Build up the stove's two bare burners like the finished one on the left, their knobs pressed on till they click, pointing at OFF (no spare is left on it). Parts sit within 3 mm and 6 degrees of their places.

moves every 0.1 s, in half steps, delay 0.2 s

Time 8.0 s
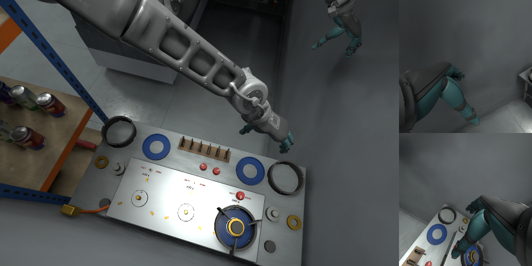C565 R550627306500600500596500473096t515488623i521606624m504606625r487607622e455524317 L621622388500600501404500526096t515512623i521394624m504394625r487393622e580608478

hold
Lm500502500
Li498500500m500519499r500511501
Li496500500m500544485r500542494
Li495500500m502556462r502564467
Lm502543456r503552448
Li498500500m502519468r503525455
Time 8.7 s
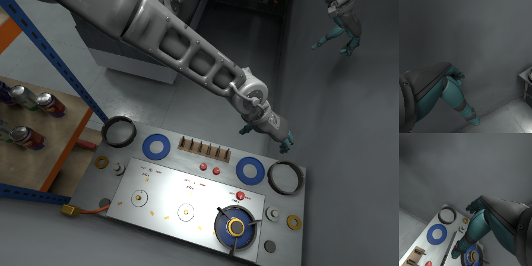C565 R550627306500600500596500473096t515488623i521606624m504606625r487607622e455524317 L621622388500600501404500526087t515512623i518395624m504426618r487421621e580608478

Lr501503475
Lm500501494r500500492
Lm500500495r500500496
hold
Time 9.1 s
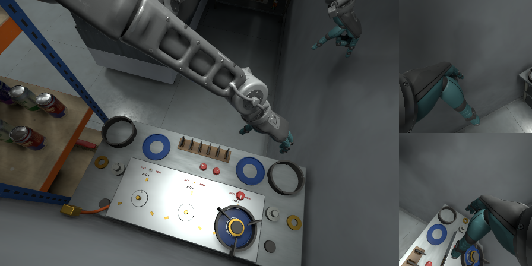C565 R550627306500600500596500473096t515488623i521606624m504606625r487607622e455524317 L621622388500600501404500526072t515512623i516395624m506456579r490460569e580608478

R500504502500498500500
R502508506500496502500
R502514508500494502500e499516486
R501520512500492502500e495526480
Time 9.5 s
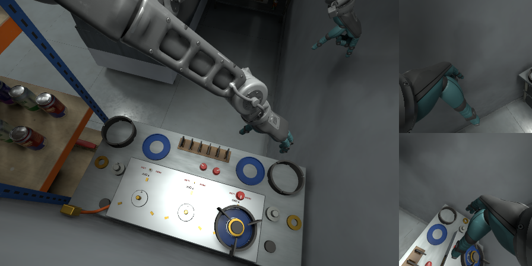C565 R550628306500600500597500474096t515488623i521606624m504606625r487607622e455524317 L621622388500600501404500526072t515512623i516395624m506456574r490460566e580608478

R503524516500490502500e497532476
R505528520500486504500e500536474
R505532524500484504500e502542472
R504538528500482504500e502546470
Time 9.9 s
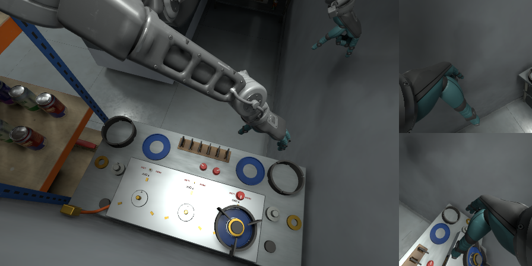C565 R551632309498600500598502481096t515488623i521606624m504606625r487607622e455529313 L621622388500600501404500526072t515512623i516395624m506456574r490460566e580608478

R508540533500480502500e502556466
R510542537500478502500e504566466
R510544541498476502500e504570468
R511544547498474502500e506578468
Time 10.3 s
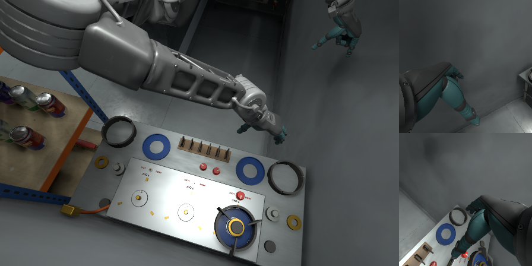C565 R552641316495600500600505495096t515488623i521606624m504606625r487607622e456540307 L621622388500600501404500526072t515512623i516395624m506456574r490460566e580608478

R515544551498472500500e508584470
R517544555498472498500e508588474
R517542559498472498500e511594481
R518538561496472496500
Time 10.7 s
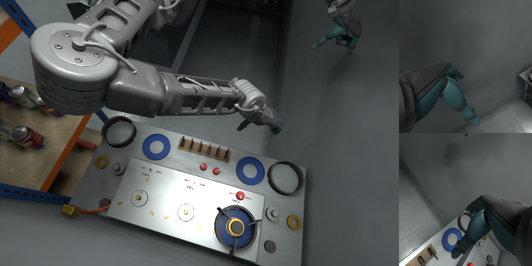C565 R555651326495600497599505515096t515488623i521606624m504606625r487607622e457556300 L621622388500600501404500526072t515512623i516395624m506456574r490460566e580608478

R522536565496472494500
R524532570496470494500
R524528570496472492500
R526524572497474490500
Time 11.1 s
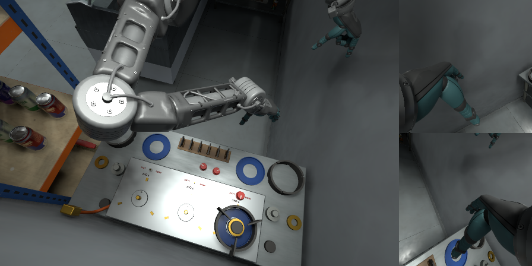C565 R559659340499600494593503536096t515488623i521606624m504606625r487607622e460578297 L621622388500600501404500526072t515512623i516395624m506456574r490460566e580608478

R526518574497474490500e523602521
R526514574497474490500e522602529
R526510572495476488500e522598537
R526504572495478488500e524592543
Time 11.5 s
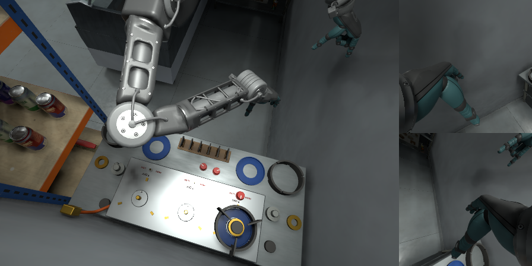C565 R565664356508599492584498555096t515488623i521606624m504606625r487607622e465601300 L621622388500600501404500526072t515512623i516395624m506456574r490460566e580608478

R526498570497480488500e525586548
R526494566497480488500e525580552
R524492564495482488500e523574555
R522488561497484488500e523566557
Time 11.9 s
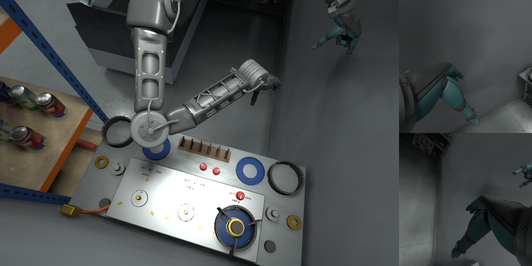C565 R571664372518598491573493568096t515488623i521606624m504606625r487607622e470621309 L621622388500600501404500526072t515512623i516395624m506456574r490460566e580608478

R521486557497486488500e521560557
R519484551497488490500e521554557
R517482549497490490500e521548555
R515482545496490492500e519540553
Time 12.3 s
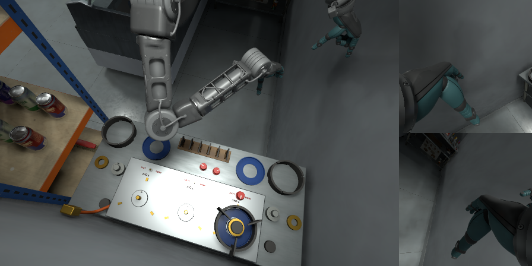C565 R577661385528595491563489577096t515488623i521606624m504606625r487607622e475636321 L621622388500600501404500526072t515512623i516395624m506456574r490460566e580608478

R514484539498492492500e515534551
R512484533498494492500e513528545
R508486529498494494500e512524541
R509486525498494496500e512518535
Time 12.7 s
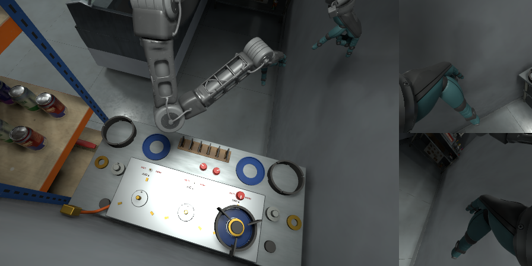C565 R580657395535593491557486581096t515488623i521606624m504606625r487607622e479645333 L621622388500600501404500526072t515512623i516395624m506456574r490460566e580608478

R507488518498496496500e510514529
R505490514e507510522
R503494510500498498500e503506514
Re502502508
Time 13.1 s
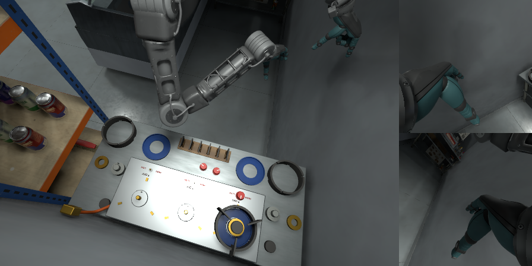C565 R582654400539592491553485583096t515488623i521606624m504606625r487607622e482649341 L621622388500600501404500526072t515512623i516395624m506456574r490460566e580608478

hold
hold
Re498504508
Re492516532
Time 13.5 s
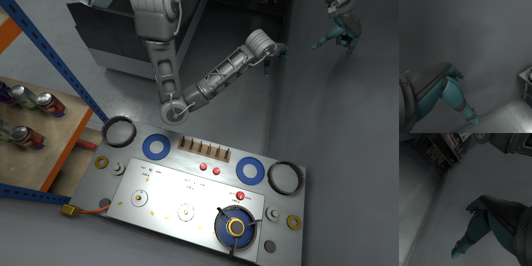C565 R583654401540591492552485584096t515488623i521606624m504606625r487607622e482650343 L621622388500600501404500526072t515512623i516395624m506456574r490460566e580608478

Re487524555
Re486524567
R498500500e486522569
R498502498e488518571
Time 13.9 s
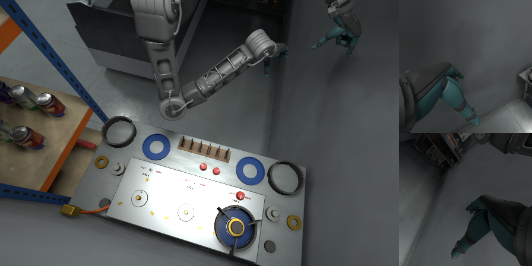C565 R583654401540591492552484584096t515488623i521606624m504606625r487607622e480653349 L621622388500600501404500526072t515512623i516395624m506456574r490460566e580608478

Re493512558
hold
hold
hold
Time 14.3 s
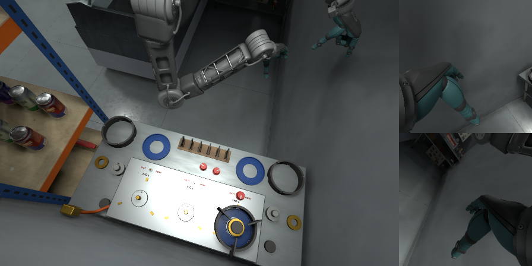C565 R583654401540591492552484584096t515488623i521606624m504606625r487607622e478657363 L621622388500600501404500526072t515512623i516395624m506456574r490460566e580608478

hold
hold
B500500497
B500500490
B500500481
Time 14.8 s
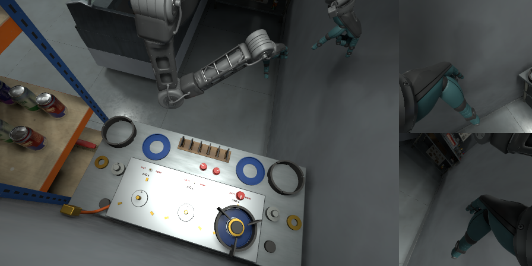C565 R583654400540591492552484584096t515488623i521606624m504606625r487607622e478657364 L621622388500600501404500526072t515512623i516395624m506456574r490460566e580608478

B500500473
B500500465
B500500457
B500500449
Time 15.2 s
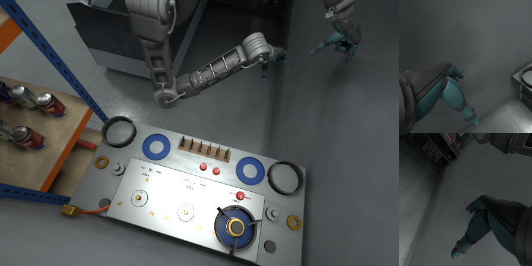C565 R580654394540591489557484580096t515488623i521606624m504606625r487607622e474657364 L617622379500600501405500533072t515512623i516395624m506456574r490460566e582608473

B500500443
B500500437
B500500432
B500500428
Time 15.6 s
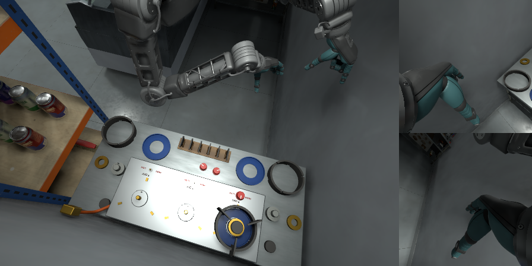C565 R571654379537591483569484570096t515488623i521606624m504606625r487607622e463657366 L606622358500600501412500547072t515512623i516395624m506456574r490460566e586608457

B500500424
B500500421
B500500419
B500500418
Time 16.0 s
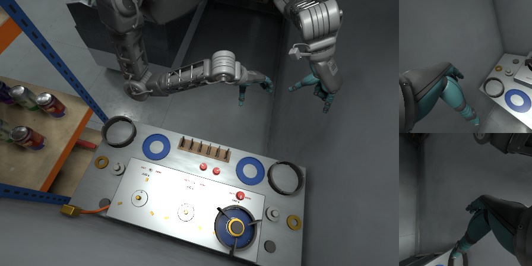C565 R556654361533591476583484553096t515488623i521606624m504606625r487607622e448657372 L585622333500600501424500566072t515512623i516395624m506456574r490460566e588608434

B500500418
B500500419
B500500420
B500500422
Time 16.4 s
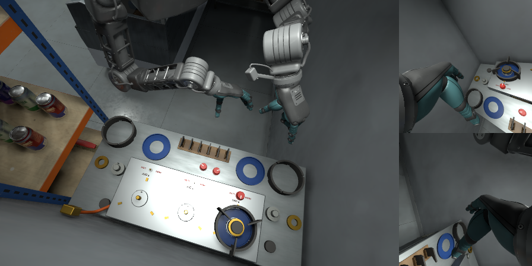C565 R534654345526591468594484531096t515488623i521606624m504606625r487607622e432657383 L555622311500600501443500582072t515512623i516395624m506456574r490460566e583608408

B500500426
B500500431
B500500435
B500500441
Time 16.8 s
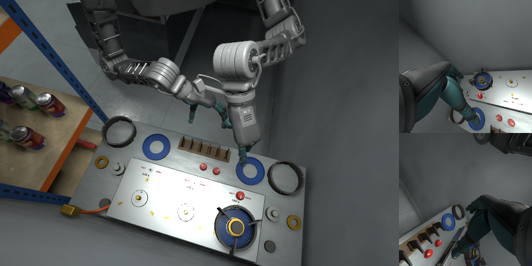C565 R511654335518591463598484508096t515488623i521606624m504606625r487607622e420657396 L524622297501600501464500593072t515512623i516395624m506456574r490460566e573608385

B500500447
B500500454
B500500462
B500500470
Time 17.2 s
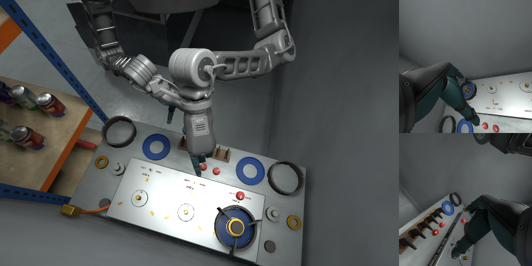C565 R492654332511591461598484491096t515488623i521606624m504606625r487607622e413657408 L498622292501600500480500598072t515512623i516395624m506456574r490460566e561608370

B500500478
B500500486
hold
hold
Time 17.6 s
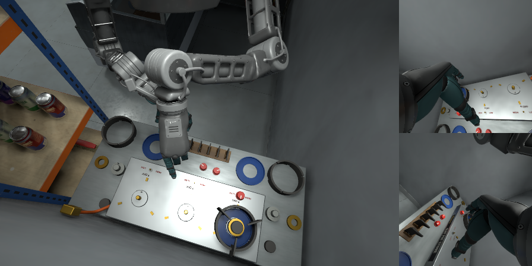C565 R483654331508591460597484483096t515488623i521606624m504606625r487607622e411657415 L486622291501600500489500599072t515512623i516395624m506456574r490460566e554608362

hold
L506506502t500489501i499511501 B500500499
L512514505498498500500e522500503
L523528509498494500500t500487501i500513501e538500506
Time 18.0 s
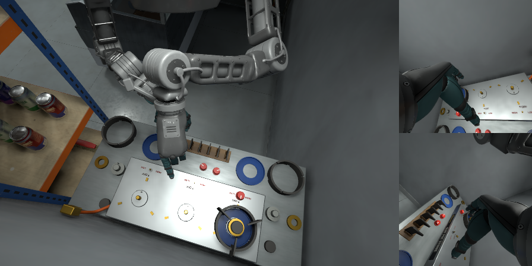C565 R483654331507591460597484483096t515488623i521606624m504606625r487607622e410657415 L485622291500600500489500599071t515512623i516395624m506456574r490460566e554608362

L537540512498492500500t500490497i500513490e547512515
L547552517496492500500t500489491i500513486
L555562521494490498500t501487483i501511483
L561566524494488498500t501490485i502509490
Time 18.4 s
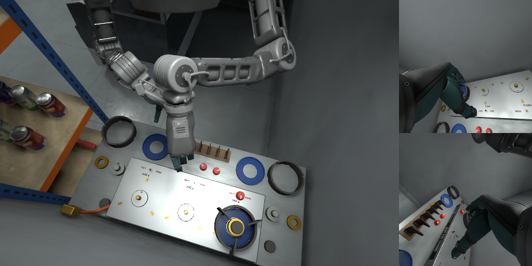C565 R483653331507591460597484482096t515488623i521606624m504606625r487607622e410657415 L491629293501600498485502599045t515496623i515415621m506456574r490460566e561610363

L561568524496488500500t501489490i502510496
L561568522496488500500t500489496i501510499
L561568522494488498500t501489499i501512500
L561570524494488498500t501491500i501505500
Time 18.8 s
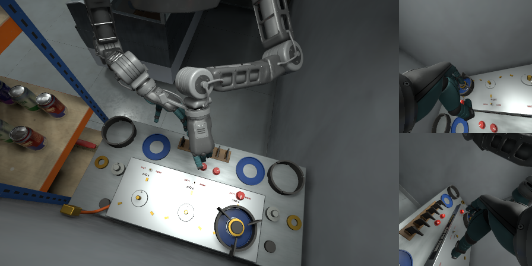C565 R483654331507591460597484482096t515488623i521606624m504606625r487607622e410657415 L504644298502600494477506597024t517482607i517428608m506456574r490460566e572618371

L561570524494488498500t501494500i501505500
L561568522494488498500t500496500i500503500
L563568522496488498500t499502499i500503499r500500499
L561568522496488498500t500494496i502512495m500500498r500500498
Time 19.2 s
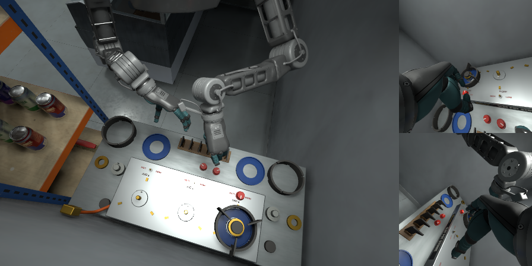C565 R483654331507591460597484482096t515488623i521606624m504606625r487607622e410657415 L518659303504599490468511594009t518471607i518436608m506457574r490460566e582625382

L561568522494488498500t500498500i500501500m501500500r499500500
L561568524494488498500m500500501r500500501
L561568524494488498500r500500501
L561568522494488498500
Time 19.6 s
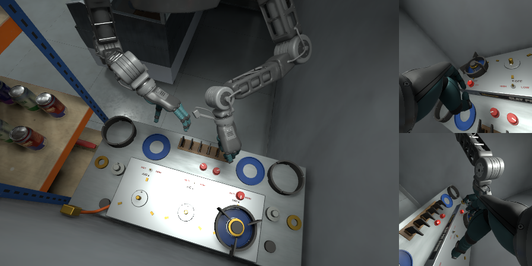C565 R482654331507591460597484482096t515488623i521606624m504606625r487607622e410657415 L531673308506599487460515590003t517467605i519442606m506457573r490460565e590629393

L561568522496488498500e524502537
L561568524496488498500e522502533
L561568522494488498500e516504533
L557570521494490498500
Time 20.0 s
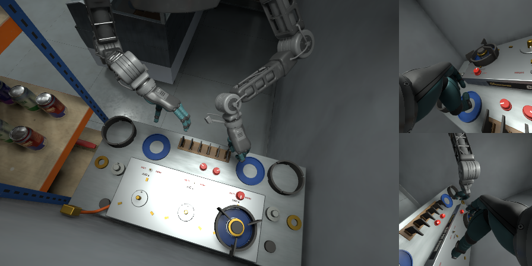C565 R483653331507591460597484482096t515488623i521606624m504606625r487607622e410657415 L544688313509598484453519586005t517468606i518439608m506457575r490460566e595630402

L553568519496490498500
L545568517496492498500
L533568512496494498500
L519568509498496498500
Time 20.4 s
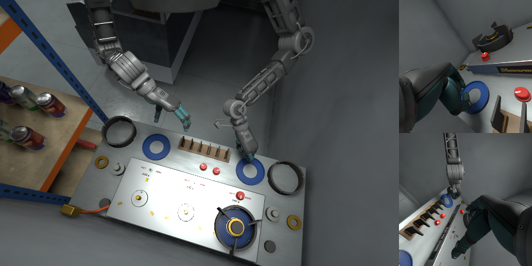C565 R483654331507591460597484482096t515488623i521606624m504606625r487607622e410657416 L557703317512597481446522581005t517468606i518439608m506457575r490460566e598632409

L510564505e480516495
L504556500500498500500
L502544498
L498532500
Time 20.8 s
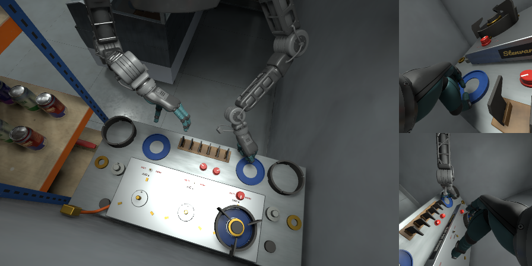C565 R482654331507591460597485482096t515488623i521606624m504606625r487607622e410657416 L561718319514597480445524580005t517468606i518438608m506457575r490460566e595635411

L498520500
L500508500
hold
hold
